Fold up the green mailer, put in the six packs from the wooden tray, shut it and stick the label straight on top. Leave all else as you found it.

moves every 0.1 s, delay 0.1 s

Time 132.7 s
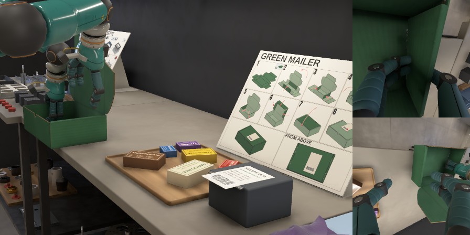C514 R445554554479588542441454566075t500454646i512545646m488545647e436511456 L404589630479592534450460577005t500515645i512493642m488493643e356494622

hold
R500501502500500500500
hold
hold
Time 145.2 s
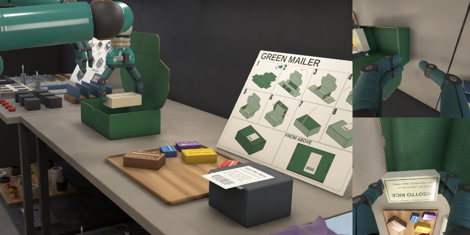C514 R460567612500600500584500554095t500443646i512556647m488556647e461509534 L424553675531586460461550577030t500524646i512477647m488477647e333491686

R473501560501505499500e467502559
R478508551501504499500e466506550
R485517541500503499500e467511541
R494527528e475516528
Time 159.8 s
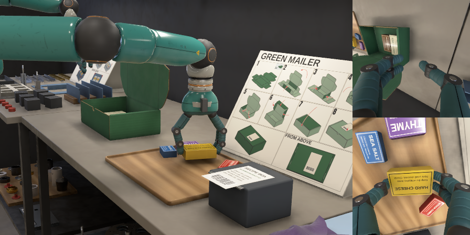C514 R518587542500600500598500521075t500453646i512545647m488546647e464517491 L424553675531586460461550577030t500524646i512477647m488477647e333491686

R500469500
hold
hold
hold
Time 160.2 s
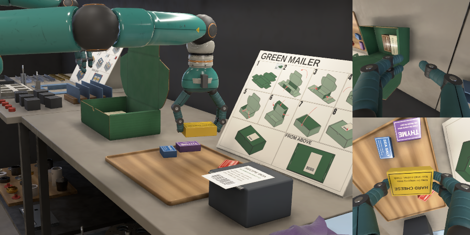C514 R518573542500600500598500521075t500453646i512545647m488545646e463512490 L424553675531586460461550577030t500524646i512477647m488477647e333491686

R476496517500497500500
R452492533500494500500e498491494
R444491538500494500500e499490499
R445492538500494500500e501493506
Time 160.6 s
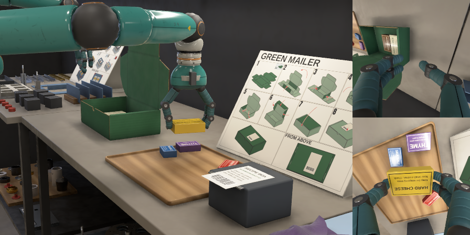C514 R508571549500600500597500526075t500453646i512545646m488545646e463510489 L424553675531586460461550577030t500524646i512477647m488477647e333491686

R448493542500493501500e503496516
R453495546500493501500e505498528
R460496552500494501500
R466498557500494501500
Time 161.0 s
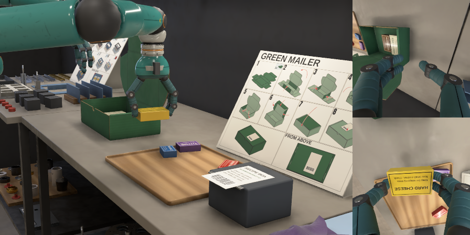C514 R485568567501600500594499535075t500453646i512545646m488545646e464508495 L424553675531586460461550577030t500524646i512477647m488477647e333492686

R470499561500493500500
R473501560501493500500
R477506555501494500500e493503552
R482512547500495500500
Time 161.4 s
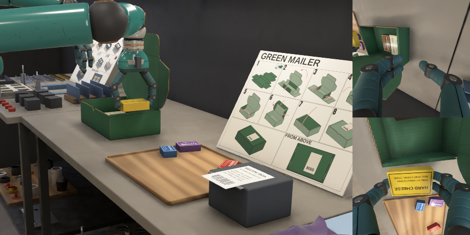C514 R472568593500600500590500544075t500453646i512545646m488545646e465510519 L424553675531586460461550577030t500524646i512477647m488477647e333492686

R489523534500497500500
R496533521
R500535511
R501532506
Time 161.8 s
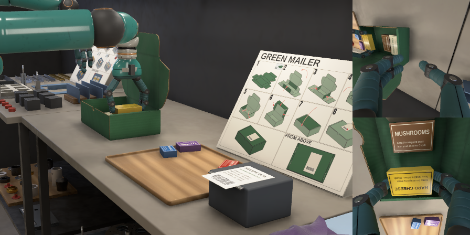C514 R466578609500600499587501549075t500453646i512545646m488545646e461515535 L424553675531586460461550577030t500524646i512477647m488477647e333492686

R502526503
R501522501t500509500i500493500m500494500
R500512499t500503500i500498500m500498500
R500504499t500499500i500501500m500501500
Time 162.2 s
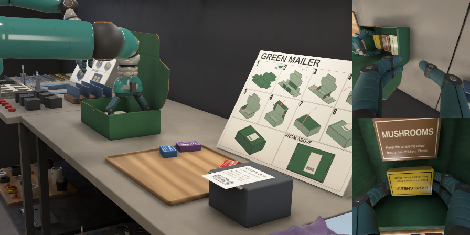C514 R467590611500600500588500548075t500453646i512545646m488545646e460522537 L424553675531586460461550577030t500524646i512477647m488477647e333492686

Rt500498500i500502500m500502500
Rt500497500i500503500m500503500
Rt500496500i500504500m500504500
Rt500495500i500506500m500506500
hold
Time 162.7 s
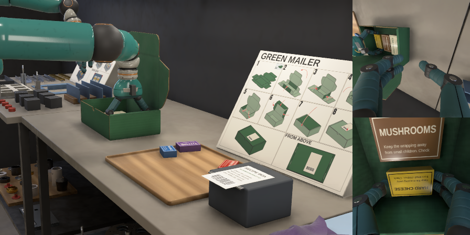C514 R467591611500600500587500548082t500449646i512548647m488549647e461523537 L424553675531586460461550577030t500524646i512477647m488477647e333492686

Rt500498500
Rm500501500
R500495500
R499472498e502482497
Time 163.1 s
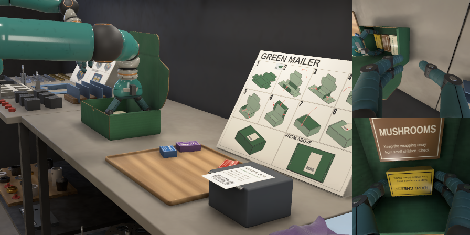C514 R467591611500600500587500548090t500446646i512553647m488553647e461523537 L424553675531586460461550577030t500524646i512477647m488477647e333492686

R500450494t500502500i500499500m500499500e503469492
R504449483500504500500
R509462471500508500500t500504500i500496500m500496500
R516478457500513501500i500497500m500497500
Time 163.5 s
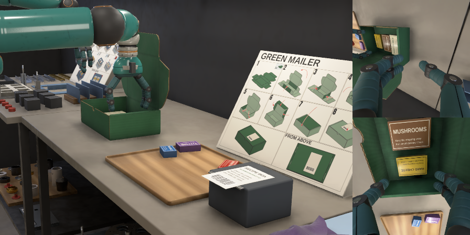C514 R468574607501600500589499546088t500447646i512552647m488553647e462513532 L424553675532586460461550577030t500524646i512477647m488477647e333491686

R522488446500517501500t500502500i500497500m500497500
R524494440499519500500t500502500i500495500m500495500
R525496439499519500500t500502500i500495500m500495500e501492444
R528498442500517501500t500503500i500495500m500495500e497492449
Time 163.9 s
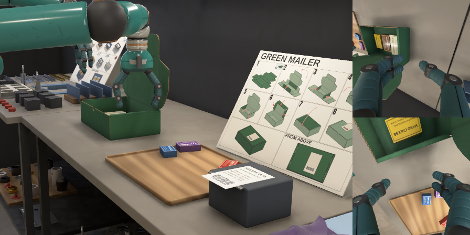C514 R476567585501600500597499524081t500450646i512548646m488549646e465509510 L424553675531586460461550577030t500524646i512477647m488477647e333492686

R532499446500516501500t500503500i500495500m500495500
R536498453499514500500t500503500i500496500m500496500
R540500457499512500500t500503500i500495500m500495500
R542499461500511500500t500503500
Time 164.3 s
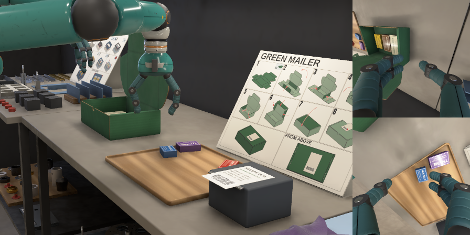C514 R492566559500600500600500497071t500454646i512542646m488542646e463507491 L424553675531586460461550577030t500524646i512477647m488477647e333492686

R543499463500511500500t500503500i500496500m500496500
R544499464499511499500t500504500e499499496
R544500464499510499500t500505500i500497500m500496500e500499500
R544499464500510499500t500505500e502501505
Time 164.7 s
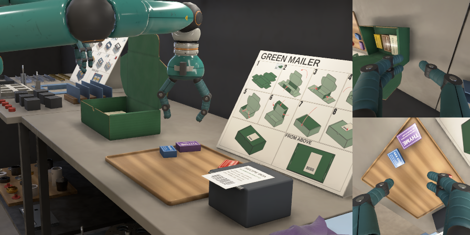C514 R511566542500600500598500481063t500458646i512538647m488538647e462507486 L424553675531586460461550577030t500524646i512477647m488477647e333492686

R543499464500511500500t500505500i500496500m500496500
R540500467499510500500t500501500i500499500m500499500
R536501470499509499500t500504500i500497500m500497500
R527499478499506499500t500503500i500499500m500499500
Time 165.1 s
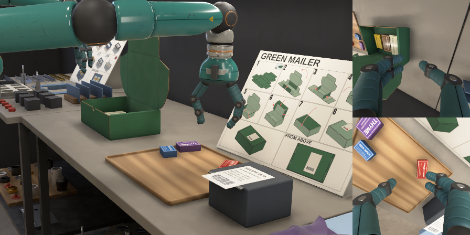C514 R529566526499600500594501466056t500462646i512535647m488535647e463509490 L424553675531586460461550577030t500524646i512477647m488477647e333491686

R512499491t500504500i500497500m500497500
R503500499t500501500i500499500m500499500
R500500501500500499500m500501500
R500500501m500501500
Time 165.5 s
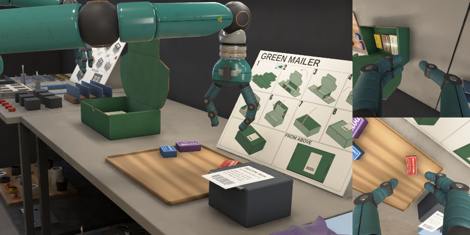C514 R534565522499600500593501462051t500465646i512534647m488533647e465510496 L424553675531586460461550577030t500524646i512477647m488477647e333491686

hold
R500508500
R500522501
R500532501
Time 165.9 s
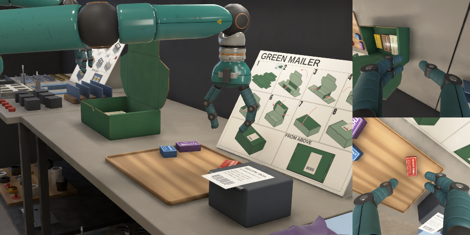C514 R534568522500600500593500462051t500465646i512534647m488534647e464511496 L424553675531586460461550577030t500524646i512477647m488477647e333491686

R501535501
R501534501
R500534500
R500529500t500501500i500499500m500499500
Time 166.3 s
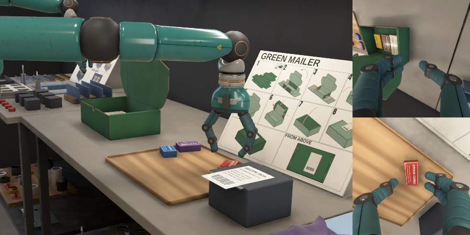C514 R535581523500600500593500462051t500465646i512534647m488534647e465518496 L424553675531586460461550577030t500524646i512477647m488477647e333491686

R500521500t500505499i500497499m500497499
R500511499t500504500i500497500m500497500
R500505500t500502500i500498500m500498500
Rt500505499i500496500m500496500
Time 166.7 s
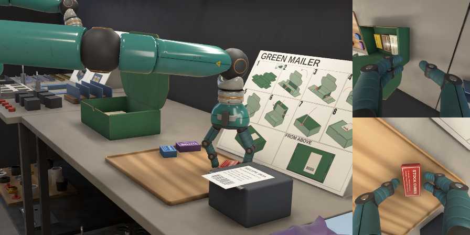C514 R535591523500600500593500462045t500469645i512531646m488531646e465523497 L424553675531586460461550577030t500524646i512477647m488477647e333491686

R500500500500499500500t500501500i500499500m500499500
Rt500505500i500497500m500497500
Rt500506500i500494500m500494500
Rt500502500i500499500m500499500
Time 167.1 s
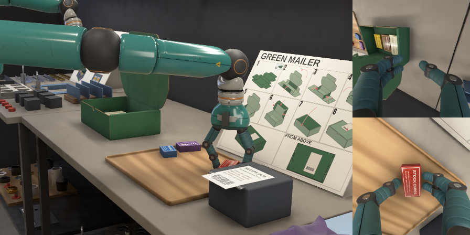C514 R535591523500600500593500463039t500473645i512528646m488529646e465524497 L424553675531586460461550577030t500524646i512477647m488477647e333491686

Rt500503500i500497500m500497500
Rt500503500i500497500m500497500
Rt500504500i500496500m500496500
Rt500499500i500501500m500499500
Rt500503499i500498499m500498499
Rt500506498i500496499m500496499
Rt500509497i500493498m500494498
R500494500i500494499m500494499
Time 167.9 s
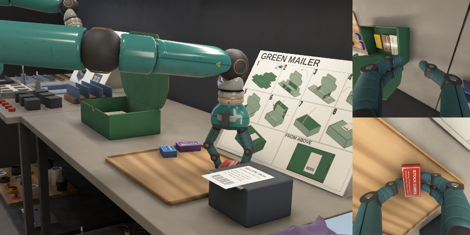C514 R535591523500600500593500463031t500477645i512525646m488525646e465524497 L424553675531586460461550577030t500524646i512477647m488477647e333491686

R500484500i500494499e500488497
R500470501e500481496
R500456500e499477497
R500460500
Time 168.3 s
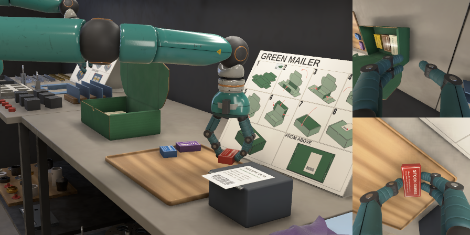C514 R535582523500600500593500463030t500478645i512525646m488524646e465519496 L424553675531586460461550577030t500524646i512477647m488477647e333492686

R500480500
R499497500
R500500500
hold
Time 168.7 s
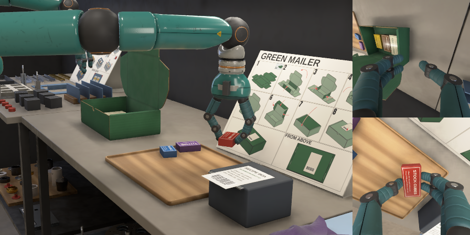C514 R534573523500600500593500463030t500478645i512525646m488524646e465514496 L424553675531586460461550577030t500524646i512477647m488477647e334492686

R492499507500498500500
R477498520500495500500
R465497528500493500500
R457496534500491500500
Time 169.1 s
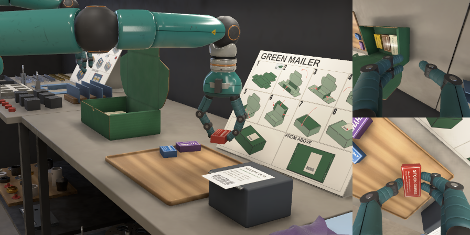C514 R528573528500600500595500468030t500478645i512524646m488524646e464513491 L424553675531586460461550577030t500524646i512477647m488477647e333491686

R452495540500489501500e496491489
R449495543500488501500e498491496
R448495544501488501500e500494502
R448495544501488501500e502496509
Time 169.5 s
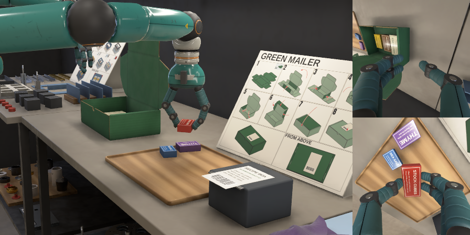C514 R510571544501600500598499482030t500478645i512524646m488524646e462509486 L424553675531586460461550577030t500524646i512477647m488477647e333492686

R449494545500488501500
R453496547500488501500
R458497551500488501500
R463498555500488501500
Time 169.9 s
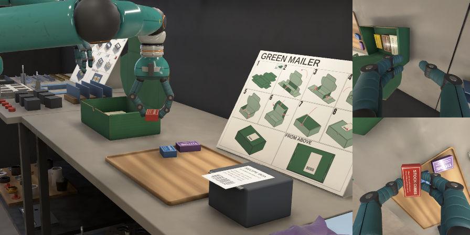C514 R485569567500600500600500502030t500478645i512524646m488524646e464508493 L424553675531586460461550577030t500524646i512477647m488477647e333492686

R467499558501488500500e503501551
R469499560501488500500e499500554
R470500560500488500500e494502558
R471501561500488500500e489503559
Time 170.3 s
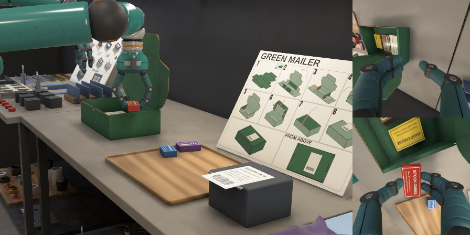C514 R471568592500600500598500521030t500478645i512524646m488524646e465509515 L424553675531586460461550577030t500524646i512477647m488477647e333491686

R471500561501488500500e484502559
R470500560501488500500e479503559
R470499560501488500500e473502559
R473504556501490500500e469504556
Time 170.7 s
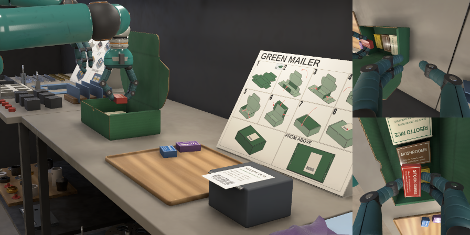C514 R458568620500600500592500538030t500478645i512524646m488524646e458510541 L424553675531586460461550577030t500524646i512477647m488477647e334491686

R478510551501491500500
R488518537501494499500
R498527521
R503530509
